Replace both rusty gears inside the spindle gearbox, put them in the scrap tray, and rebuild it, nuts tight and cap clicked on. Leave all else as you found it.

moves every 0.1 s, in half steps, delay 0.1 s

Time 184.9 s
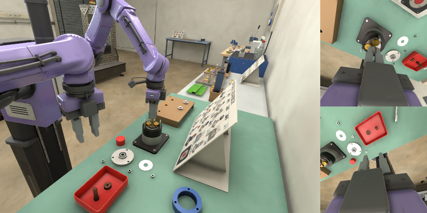C528 R457575341500600500431500428031e406528275 L500590398500600500487500401010e450486444

hold
hold
hold
R522516510500496500530 L498500502500500500515
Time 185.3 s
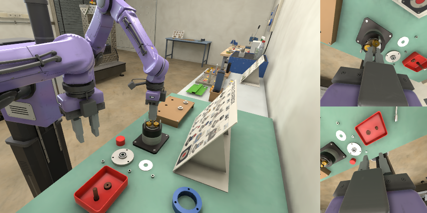C528 R457575341500600500431500428031e406528275 L500591398500600500487500401010e450487444

R546534523500490500500
R571556535500484500500
R589568544500482500500 L502496502
R597576548502480500500 L504472506
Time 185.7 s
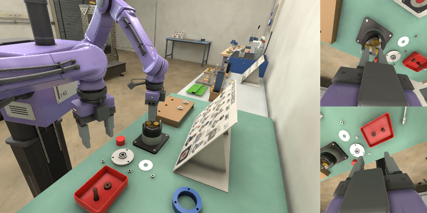C528 R465581345500600499435499424061e413526277 L499591398500600500487500401025e450486444

R599578548502480500500e607504548 L506446516
R599578548502478498500e603516552 L515436548
R599578550500478498500 L524446585500500500540
R597580550500478496500 L534466615500502500540
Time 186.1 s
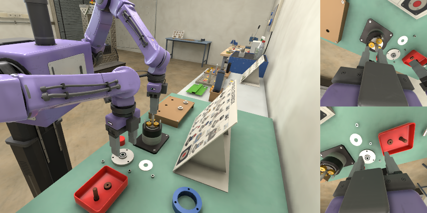C528 R481594353499600500445499417061e431525285 L501583402500600500487500401027e447484447

R593582548500480498500 L537478629500502502540
R571586535502486498500 L539486633500502502529
R546586521502492498500 L537488631
R520574508 L537488631
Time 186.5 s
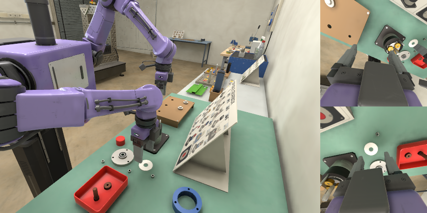C528 R496608360499600499454499411061e446530296 L507579424500600499486499401094e447481461

R508554502 L537486631e498504576
R502530502 L537486631e501508574
R500514502500498498500 L539488631e501510570
L536490621e501510560
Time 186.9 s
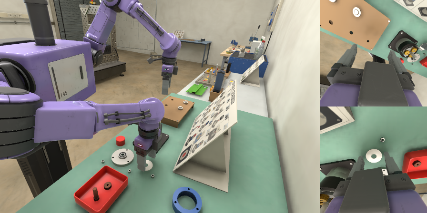C528 R497617361500600500455500411061e449535298 L514577446499600499486499401094e447481474

L532490605502502498500e501510550
R500500498 L524490579e499510538
L517494556
L509496532502500500500
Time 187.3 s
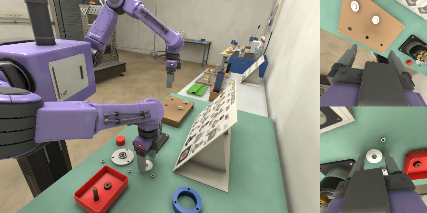C528 R497618361500600500455500410061e449535298 L519575463500600499485499401094e447483484

hold
hold
hold
hold
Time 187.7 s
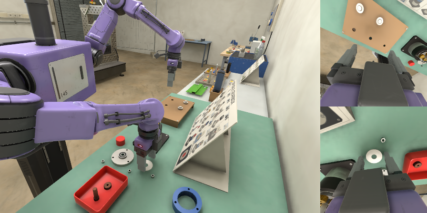C528 R497617361500600500455500411061e449535298 L520575466500600500485500401094e447483486

R500514500
R500526500
R500526500
hold
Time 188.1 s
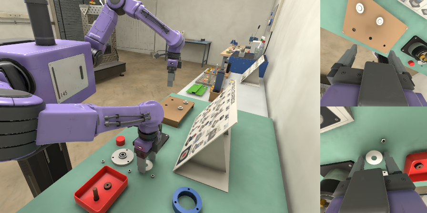C528 R497620361500600500455500410061e449536298 L520575466500600500485500401094e447483486

hold
hold
R498500500500500500497
hold
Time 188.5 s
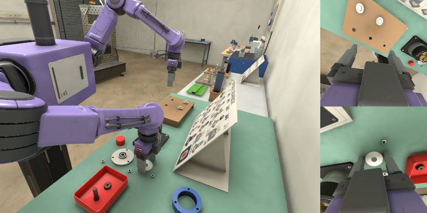C528 R497621361500600500455500411061e450537298 L520575466500600500485500401094e447483486

R500500500500500500497
hold
R500500500500500500497
hold
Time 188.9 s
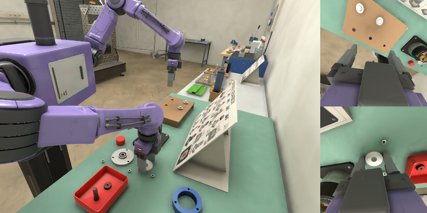C528 R497621361500600500455500411052e450537298 L520575466500600500485500401094e447483486

R500500500500500500497
hold
R500496500500500500497
R500478500
R500460500
R500462500
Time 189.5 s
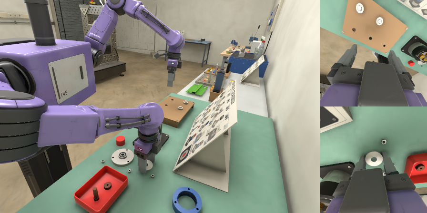C528 R497620361500600500455500411051e450536298 L520575466500600500485500401094e447483486

R498478500
hold
hold
hold
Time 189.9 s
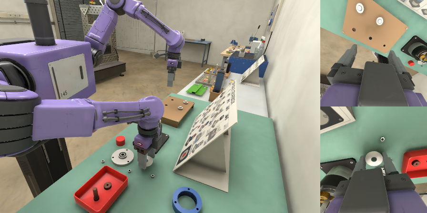C528 R497616361500600500455500411051e449534298 L520575466500600500485500401094e447483486

R500472502
R502444508
R504412522
R503398540
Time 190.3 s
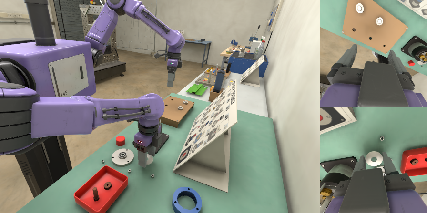C528 R497612361500600500455500411051e448532298 L520575466500600500485500401094e447483486

R505392556
R505394568
R506400578
R506410586
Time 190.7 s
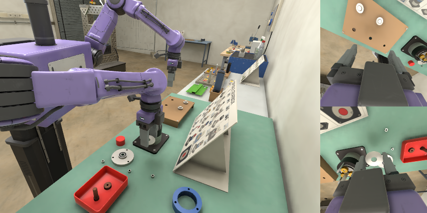C528 R498594369500600500455500411051e450524303 L520575466500600500485500401094e447483486

R508432598
R508460608
R508486604e540504581
R506506590e535512571
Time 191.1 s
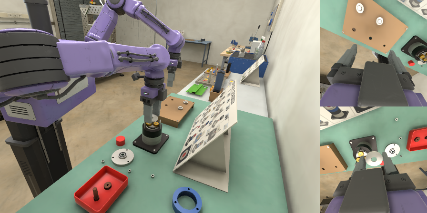C528 R499581385500600500455500411051e455517315 L520575466500600500485500401094e447483486

R505522558
R501532528
R502544508
R500552500
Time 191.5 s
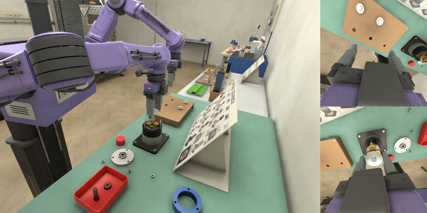C528 R500584397500600499455499411051e460520325 L520575466500600500485500401094e447483486

R500552500
R500546500
R500538500
R498528498
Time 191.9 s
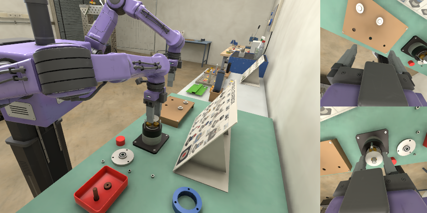C528 R500592397500600500455500410051e461524325 L520575466500600500485500401094e447483486

R498516498
hold
R500502500
hold
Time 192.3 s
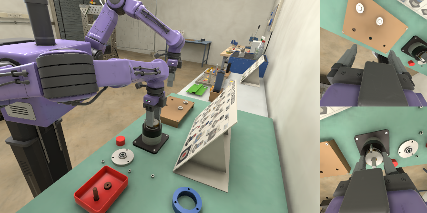C528 R500596397500600500455500411051e461526324 L520575466500600500485500401094e447483486

hold
R500500500500500500510
hold
hold
hold
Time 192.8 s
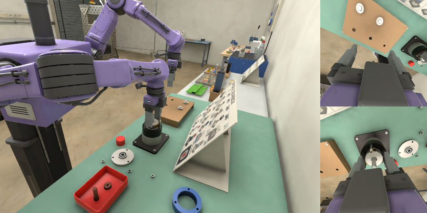C528 R500596397500600500455500411061e462526324 L520575466500600500485500401094e447483486

R500494500
R500466500
R500436494
R493420468
R483426434500500500533
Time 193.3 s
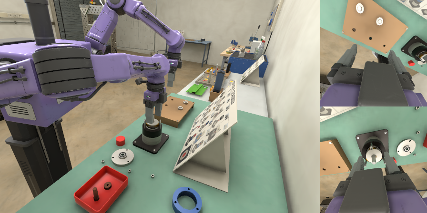C528 R500590397500600500455500411061e461523324 L520575466500600500485500401094e447483486

R478450398
R481476374
R489504362
R501522360
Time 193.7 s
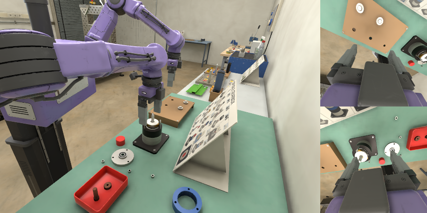C528 R497582380501600500456501410094e453518312 L520575466500600500485500401094e447483486

R515540364
R529552371
R544558377
R558560383
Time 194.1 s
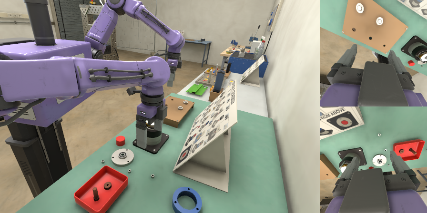C528 R500588357500600501456501410094e444521297 L520575466500600500485500401094e447483486

R572560391
R582558400
R592556408
R598556416
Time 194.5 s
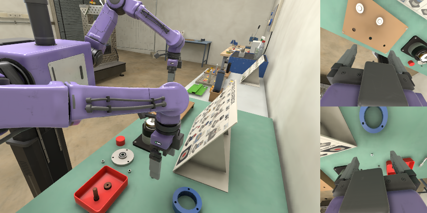C528 R513598339500600501455500410094e443526294 L520575466500600500485500401094e447483486

R595556430
R583556448
R555552469
R528546485
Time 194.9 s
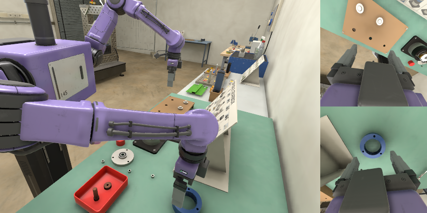C528 R528607327499600500455500411094e450533300 L520575466500600500485500401094e447483486

R510530496
hold
hold
hold
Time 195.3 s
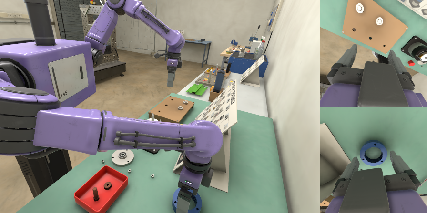C528 R530612326500600500455500410094e453536302 L520575466500600500485500401094e447483486

hold
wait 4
R500516500
R498530500
R498536500
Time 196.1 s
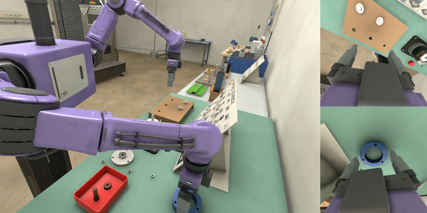C528 R530613326500600500455500410094e453537302 L520575466500600500485500401094e447483486

R500530500
R500518500
R500508502
hold
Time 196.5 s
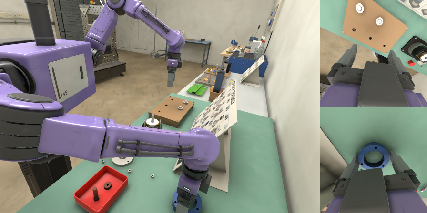C528 R530618326500600500455500411094e453539302 L520575466500600500485500401094e447483486

hold
R500500500500500500460
R500500500500502500460
R500500500500502500460
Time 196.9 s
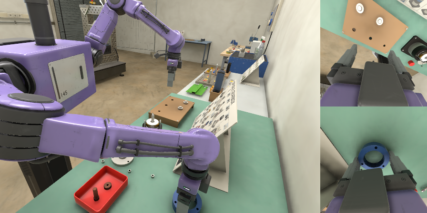C528 R530618326500600500455500411085e453539302 L520575466500600500485500401094e447483486

R500500500500500500490
R500496500500500500490
R500478500500500500490
R500462500
R500458500
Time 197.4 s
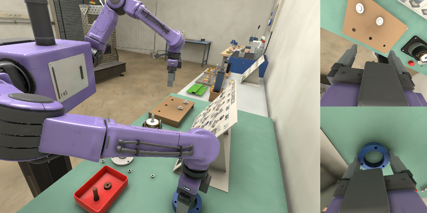C528 R530618326500600500455500411085e453539302 L520575466500600500485500401094e447483486

R498468500
hold
hold
hold
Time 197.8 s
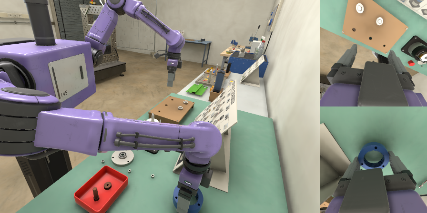C528 R530613326500600500455500411085e453537302 L520575466500600500485500401094e447483486

R494466504
R484438510500498500500
R457420527500494500500e469462471
R427424545500492500500
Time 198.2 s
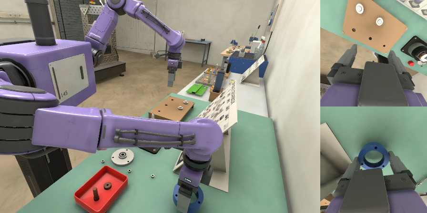C528 R530609327500600500455500411085e452534301 L520575466500600500485500401094e447483486

R407432564500488500500
R398440576500488500500
R402444588500486502500
R410444596500486502500
